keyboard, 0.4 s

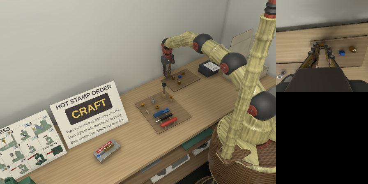R 145 1057 1387, 1 100 0, 88 -1 47, 19. Base. Camera 1113, -6 66 75, 100 9 0

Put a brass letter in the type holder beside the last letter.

> r22 s1 x19
